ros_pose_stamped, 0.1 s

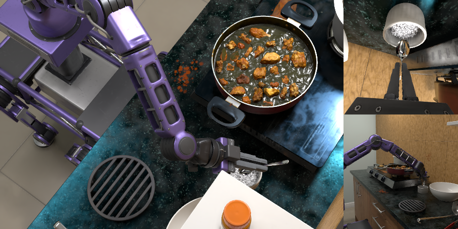R 761 -57 102, 66 47 -59, -57 82 1, 5. Camera 928 -499 1444, -29 29 -91, 81 58 -7
pose: {position: {x: 0.7615, y: -0.0573, z: 0.1017}, orientation: {x: -0.263, y: 0.852, z: 0.141, w: 0.430}}
gripper: {position: 0.0053}

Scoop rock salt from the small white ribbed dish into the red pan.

pose: {position: {x: 0.7663, y: -0.0522, z: 0.0914}, orientation: {x: -0.252, y: 0.823, z: 0.153, w: 0.486}}
gripper: {position: 0.0002}
